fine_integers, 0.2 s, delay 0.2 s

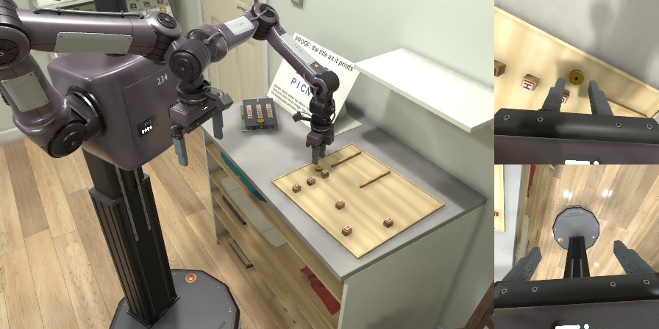R 307 -29 426, 0 0 -100, 0 -100 0, 110. L 330 511 58, 0 1 -100, -2 100 1, 36. Base. Camera 887 -610 1004, -48 62 -62, 81 59 -4
30664,-2936,42576,31403,6,-33,11000,32963,51131,5804,241,-31381,-91,3593,0,0,0

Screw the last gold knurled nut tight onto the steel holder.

30594,-2928,42593,31411,7,-16,11000,33211,51066,5598,967,-31405,-13,3592,-3,3,0
